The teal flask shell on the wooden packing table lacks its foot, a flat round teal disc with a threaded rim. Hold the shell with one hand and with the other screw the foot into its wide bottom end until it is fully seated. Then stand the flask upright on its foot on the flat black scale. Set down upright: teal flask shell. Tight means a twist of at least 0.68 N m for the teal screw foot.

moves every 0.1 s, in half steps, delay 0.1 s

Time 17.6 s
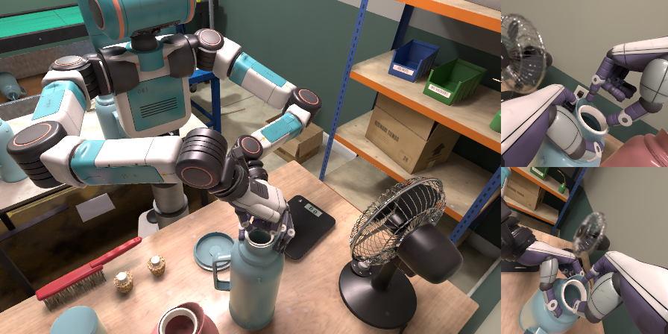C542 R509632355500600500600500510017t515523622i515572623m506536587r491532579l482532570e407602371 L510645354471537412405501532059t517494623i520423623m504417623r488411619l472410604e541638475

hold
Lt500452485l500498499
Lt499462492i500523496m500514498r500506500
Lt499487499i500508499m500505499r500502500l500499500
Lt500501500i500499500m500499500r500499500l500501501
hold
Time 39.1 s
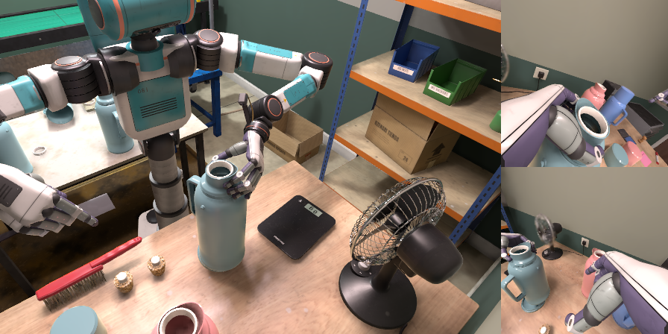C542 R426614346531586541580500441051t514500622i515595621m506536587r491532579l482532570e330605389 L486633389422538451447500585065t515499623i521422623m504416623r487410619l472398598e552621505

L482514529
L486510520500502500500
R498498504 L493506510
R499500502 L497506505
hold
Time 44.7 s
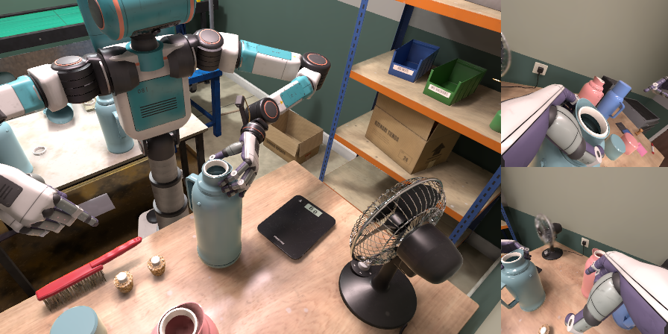C542 R426614346531586541580500441051t514500622i515595621m506536587r491532579l482532570e330605388 L484638394420538453449500586064t515499623i521423623m504417623r487410619l472398598e552624510

Lt502469497i500517498m500508499r500505500l500501501
Lt502464495i500520497m500510499r500506500
L498500504t502463494i500522496m500512498r500506500l500498499
Lm500511498r500507500l499500500
R499498502
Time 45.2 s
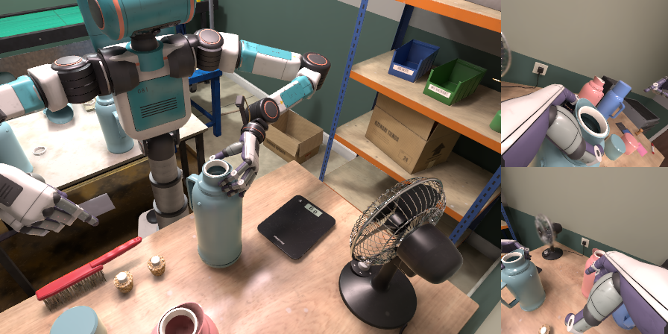C542 R426614347531586541580500441051t514500622i515595621m506536587r491532579l482532570e330605388 L484638394420538453449501586061t515497623i521424623m504418623r487411619l472399599e552624510

R499498502 Ll500501501
Rt501499500i500502500m500501501
Rt500490500i501512496m499509511r500502505l500501502
Rt500477496i503523489m497538527r497521527l498508516
Rt500469487i505532480m497573523r493561536l491537532 Li499521496l500501501
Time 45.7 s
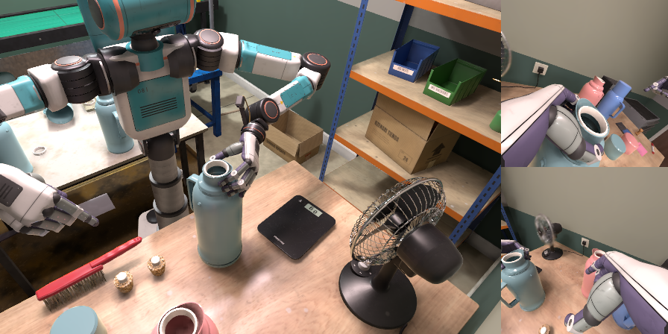C542 R426613347531586541580500441056t515498622i516598620m506538590r491532580l482532571e330605388 L484638395420538453449501586060t515496623i521424623m504419623r487412619l472399599e552625510

Rt498474484i505522484m499578506r496583521l487575518
Rt499485487i503512489m501555493r498575497l487580492
Rt501494492i501504494m501530488r502543487l493554478
Rr502517491l499523480 Lt501465493l500501501
Rr501509493l501508490
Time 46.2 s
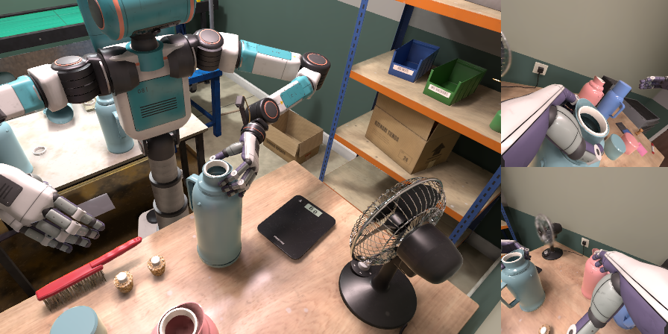C542 R426613347531586541580500441093t514464606i521629601m504626606r486623606l467616586e330605388 L484638395420538453449501586060t515496623i521424623m504419623r487412619l472400600e552625510

hold
Rr500504497e517510484
Re520518481 Lt500466493l500501501
Re522524482 Le499500488
Re525526481 Le500498491
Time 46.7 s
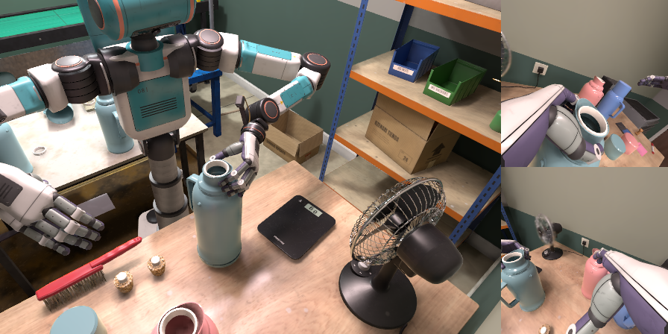C542 R426614347531586541580500441093t515463605i521630599m504632603r487632599l468624576e330607388 L484638395420538453449501586060t515496623i521424623m504419623r487412619l472402600e552625510

Re526530482
Re526530482 Lr501507501l500501501
Re529532481
Re532532480
Re537536478 Lr501506500l500502501
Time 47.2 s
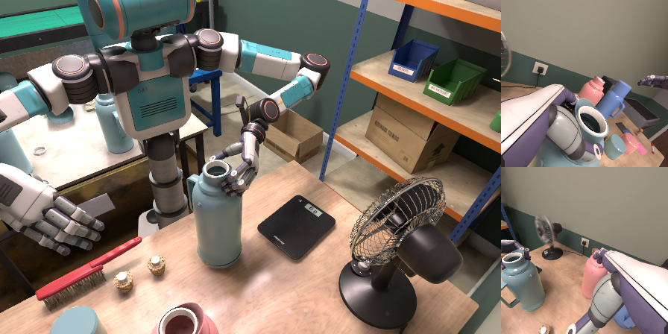C542 R426613347531586541580500441093t515463605i521630599m504632603r487632599l468624576e333613386 L484638395420538453449500586060t515496623i521424623m504418623r487411620l472403601e552625510

Re542544478
Re546548478
Re548546478
Re555546477 Lt500466493i500522496l500502501
R497500505e551542482 L496496503
